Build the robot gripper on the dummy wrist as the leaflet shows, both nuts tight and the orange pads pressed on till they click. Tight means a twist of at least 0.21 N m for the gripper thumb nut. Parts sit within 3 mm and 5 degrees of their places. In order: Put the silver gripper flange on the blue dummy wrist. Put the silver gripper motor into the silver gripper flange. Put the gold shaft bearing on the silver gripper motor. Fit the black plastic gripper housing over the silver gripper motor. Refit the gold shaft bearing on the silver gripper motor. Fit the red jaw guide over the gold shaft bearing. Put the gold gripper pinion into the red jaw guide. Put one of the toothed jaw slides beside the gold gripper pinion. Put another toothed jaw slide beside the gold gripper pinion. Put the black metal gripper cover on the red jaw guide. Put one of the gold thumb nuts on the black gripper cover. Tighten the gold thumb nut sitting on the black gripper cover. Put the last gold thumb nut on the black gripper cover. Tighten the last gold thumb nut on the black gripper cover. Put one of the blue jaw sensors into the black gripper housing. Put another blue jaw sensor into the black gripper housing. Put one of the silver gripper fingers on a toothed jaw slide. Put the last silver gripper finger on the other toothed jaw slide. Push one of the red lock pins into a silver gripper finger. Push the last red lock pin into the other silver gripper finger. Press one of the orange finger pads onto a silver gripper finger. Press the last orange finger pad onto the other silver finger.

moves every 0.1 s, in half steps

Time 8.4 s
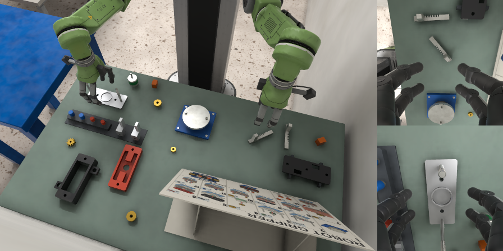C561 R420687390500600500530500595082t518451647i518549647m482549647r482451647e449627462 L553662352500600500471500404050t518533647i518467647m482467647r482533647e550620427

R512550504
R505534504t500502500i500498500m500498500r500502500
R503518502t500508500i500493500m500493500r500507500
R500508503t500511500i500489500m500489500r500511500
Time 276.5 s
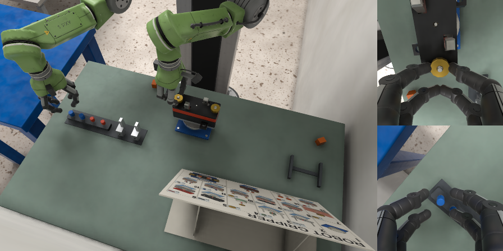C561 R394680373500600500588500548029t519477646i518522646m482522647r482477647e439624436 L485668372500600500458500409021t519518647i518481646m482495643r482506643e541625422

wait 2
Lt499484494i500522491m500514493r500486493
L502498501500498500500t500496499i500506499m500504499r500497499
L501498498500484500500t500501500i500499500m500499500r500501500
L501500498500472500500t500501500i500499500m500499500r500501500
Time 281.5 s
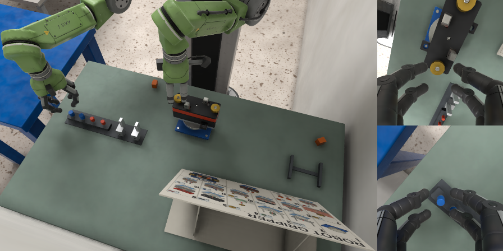C561 R394680373500600500588500548029t519477646i518522646m482522647r482477647e439624436 L491658368499600500504500400037t518527647i518474647m482474647r482526647e541622420

L604494477501508498500
L614498475500508497500
L611502475498506499500
L601508477498506499500
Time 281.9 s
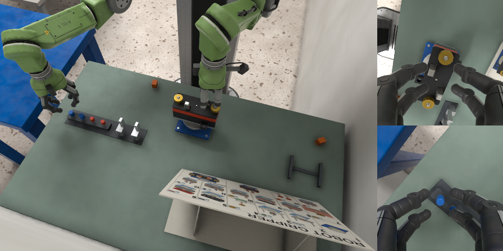C561 R394680373500600500588500548029t519477646i518522646m482522647r482477647e439624436 L515658363499600500498500400037t518527647i518474647m482474647r482526647e549621426

L578516482500506497500
L537532491
L510542497
L502538501
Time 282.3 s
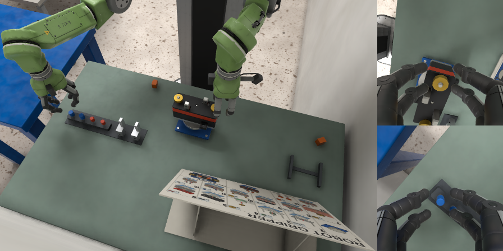C561 R394680373500600500588500548029t519477646i518522646m482522647r482477647e439624435 L522665361500600500496500400037t518527647i518474647m482474647r482526647e551624429

L502526501
L502512501
hold
hold
L502498501t500497500i500502500m500502500r500498500
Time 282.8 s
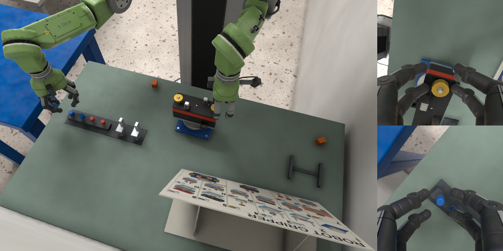C561 R394680373500600500588500548029t519477646i518522646m482522647r482477647e439624436 L522668361500600500496500400037t518527647i518474647m482474647r482526647e552625429

L503498500t500491500i500508500m500508500r500492500
L503500500t500487500i500512500m500512500r500488500
Lt500488500i500512500m500512500r500488500
L502500501t500498498i500504498m500504498r500496498
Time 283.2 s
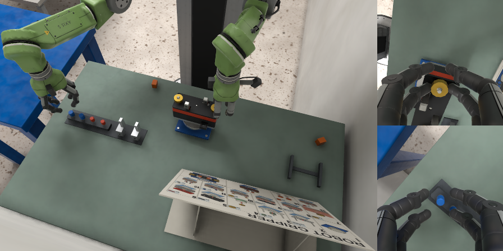C561 R394680373500600500588500548029t519477646i518522646m482522647r482477647e439624436 L523668361500600500496500400013t518514647i518485647m482480648r482520648e552625429

Lt500495496i500510495m500514494r500486494
L502502501t500490493i500517490m500524488r500477488
L502500501500502500500t500486493i500521489m500528486r500472486
L501498498500514500500t500488493i500518490m500531484r500469484
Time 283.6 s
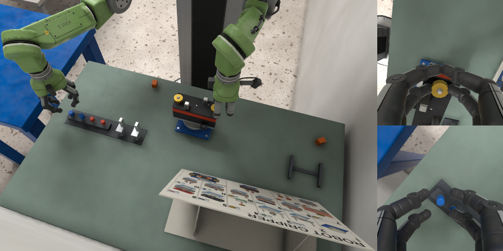C561 R394680373500600500588500548029t519477646i518522646m482522647r482477647e439624436 L523668361500600500494500400000t518507642i518496640m482481646r482519646e552625429

L501498496500526500500t500490495i500513493m500531484
L501498496499532502500i500513493
L500498497499532502500m500532484
L501498498500520500500
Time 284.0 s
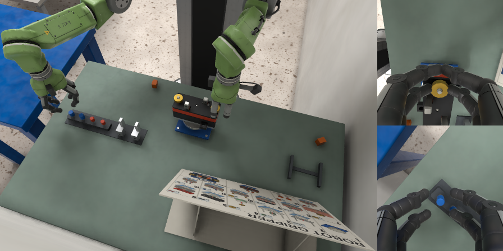C561 R394680373500600500588500548029t519477646i518522646m482522647r482477647e439624435 L522668359500600500473500404000t518507642i518496640m482481646r482519646e551625429

hold
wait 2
Lt500491496i500512494m500530485r500470486
L502496501500500500500t500499499i500502499m500520491r500480491
L502496504500484500500t500512503i500487504m500503498r500497498
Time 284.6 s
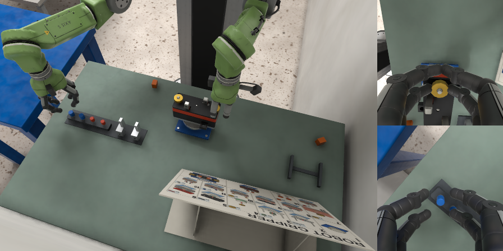C561 R394680373500600500588500548029t519477646i518522646m482522647r482477647e439624436 L522668359500600500473500404000t518507642i518496640m482481646r482519646e551624428

L502498507499472502500t500519505i500478507m500493501r500507501
L502498504499480502500i500479506m500493501r500508501
Lm500493501r500508501
Lm500497500r500504500
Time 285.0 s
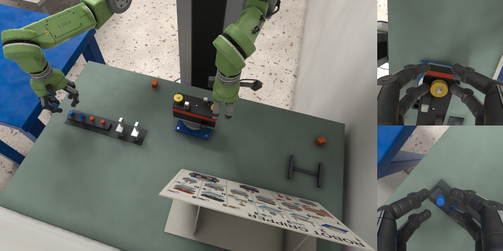C561 R394680373500600500588500548029t519477646i518522646m482522647r482477647e439624436 L523668360500600500487500401034t518525647i518476647m482474647r482526647e551625429

Lr500501500
R502502501 L500496503
R502518504 L503478502
R502536507 L510464497t500503500i500497500m500498500r500502500
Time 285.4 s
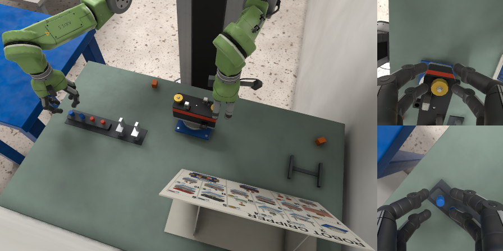C561 R394682373500600500588500548029t519477646i518522646m482522647r482477647e440624436 L523666360500600500486500401036t518526647i518474647m482473647r482527647e551624429

R502540507 L537470478500504500500t500506500i500494500m500495500r500505500
R502536504t500502501i500498501m500497500r500503500 L569484457501510498500m500495500
R502522501t500508501i500493501m500491500r500509500 L593496443501514498500
R503508500t500504500i500497500m500497499r500503499 L600500436500514500500
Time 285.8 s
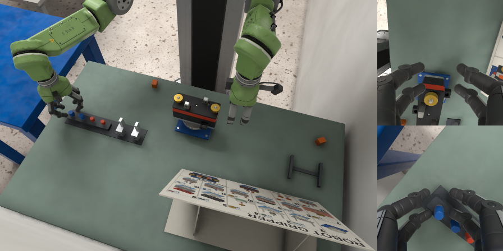C561 R394690374500600500588500548025t519480647i518521647m482520647r482480647e440626436 L536662352500600500480500402047t518532647i518469647m482469647r482531647e551621424

Rt500506498i500491497m500491497r500509497 L597502441500514500500
Rt500503500i500497500m500498500r500503500 L586502448498512499500
Rt500505500i500496500m500497501r500503501 L565500462498510499500
Ri500498501m500503501r500497501 L541500476
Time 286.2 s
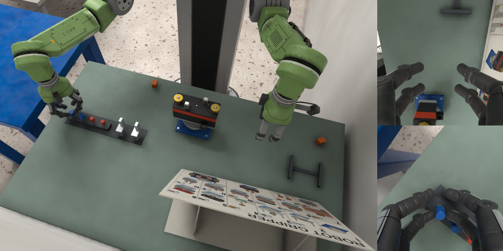C561 R395690374500600500588500548013t519486647i518515646m482515646r482485647e440626436 L554662340499600501471501404048t518532647i518468647m482468647r482532647e553618415

Rt500502499i500497499m500497499r500503499 L520498490497502498500
Rt500506497i500489495m500488495r500512495
Rt500513494i500481491m500479491r500522491
Ri500483492m500480491r500521491 L499500502
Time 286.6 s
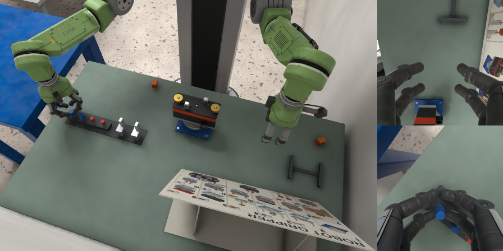C561 R395690374500600500588500548000t519493644i518506643m482513646r482486646e440626437 L557662339500600500470500404048t518532647i518468647m482468647r482532647e554618414

Ri500489496m500481492
R502496501t500506498i500492497m500483493r500518493
R500480503t500505498i500493497m500484494r500516493
R504462505t500504498i500494497m500485494r500515494
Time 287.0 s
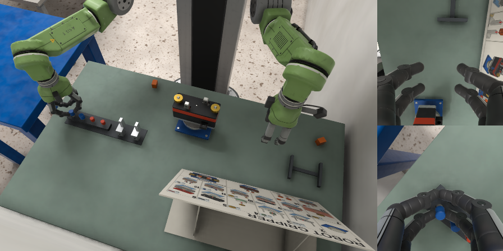C561 R395688374500600500588500548000t519493644i518505643m482513646r482487646e440626437 L557662339500600500470500405048t518532647i518468647m482468647r482532647e554619414

R518456516500504500500t500503498i500495498m500487495r500514495
R539456531500506500500t500503499i500497499m500488496r500512496
R565460550501510498500t500502499m500489496
R589462562501516498500i500498499r500511495
